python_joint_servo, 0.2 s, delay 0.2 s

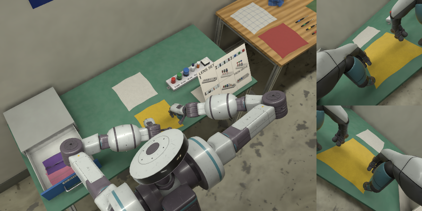R joints 81 91 -87 135 34 -45 61, 494 -383 72, -1 -1 -100, 100 9 -1, 46, tips 22 25 154, 30 91 154, 5 92 154. L joints 100 11 -103 119 33 -90 101, 508 -193 72, 1 1 -100, -98 21 -1, 46, tips 21 -25 153, 30 -91 155, 6 -92 155. Torso joints 474. Base. Camera -260 201 1742, 46 -27 -85, -57 -82 -5
right.servo_j([1.410, 1.597, -1.519, 2.353, 0.595, -0.794, 1.073])
right.gripper.move(0.046)
right.move_thumb(0.022, 0.025, 0.154)
right.move_index(0.030, 0.091, 0.154)
right.move_middle(0.005, 0.092, 0.154)
left.servo_j([1.744, 0.196, -1.803, 2.085, 0.584, -1.575, 1.759])
left.gripper.move(0.046)
left.move_thumb(0.021, -0.025, 0.153)
left.move_index(0.030, -0.091, 0.155)
left.move_middle(0.006, -0.092, 0.155)
torso.move(0.474)
base.move(0.000, 0.000, 0.000)

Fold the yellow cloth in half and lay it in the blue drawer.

right.servo_j([1.375, 1.568, -1.540, 2.321, 0.521, -0.764, 1.121])
right.move_index(0.030, 0.091, 0.155)
left.servo_j([1.712, 0.196, -1.829, 2.057, 0.538, -1.547, 1.762])
left.move_thumb(0.021, -0.024, 0.153)
left.move_index(0.030, -0.090, 0.155)
